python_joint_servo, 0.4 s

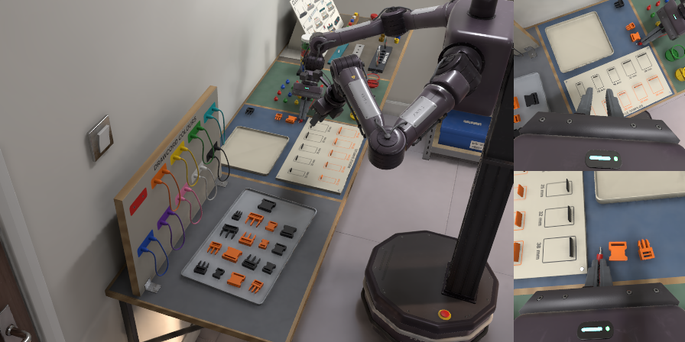R joints 67 19 -84 40 -61 21 17, 603 -81 5, -1 57 -82, 100 3 0, 3. L joints 45 61 -40 126 -82 -25 113, 468 192 192, 43 -21 -88, -44 -90 0, 24. Torso joints 768. Base. Camera 30 1760 1276, 30 -72 -63, -92 -38 0
right.servo_j([1.165, 0.329, -1.471, 0.702, -1.071, 0.359, 0.304])
right.gripper.move(0.003)
left.servo_j([0.787, 1.057, -0.703, 2.203, -1.438, -0.441, 1.981])
left.gripper.move(0.024)
torso.move(0.768)
base.move(0.000, 0.000, 0.000)

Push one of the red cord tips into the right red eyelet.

right.servo_j([1.165, 0.335, -1.467, 0.716, -1.075, 0.352, 0.310])
right.gripper.move(0.000)
left.servo_j([0.788, 1.056, -0.703, 2.202, -1.439, -0.441, 1.981])
